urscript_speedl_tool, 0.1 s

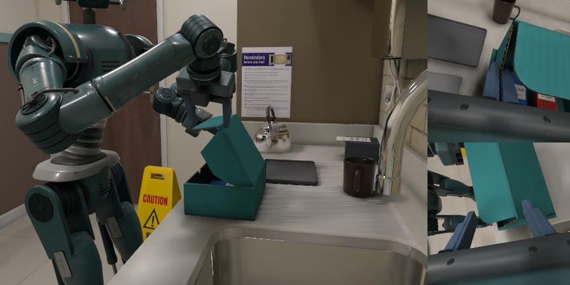R -10 112 820, 5 78 62, 94 16 -28, 70. L 38 195 1026, 86 47 -19, -21 -1 -98, 2. Base. Camera 336, 0 20 98, 100 0 0

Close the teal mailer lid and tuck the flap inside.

speedl(in_tool([0.175, -0.002, 0.128, 0.17, -0.08, 0.02]), a=5) # right
rq_move(93) # right
speedl(in_tool([0.000, 0.000, 0.000, 0.00, 0.00, 0.00]), a=5) # left
rq_move(255) # left
set_base([0.000, 0.000, 0.00])
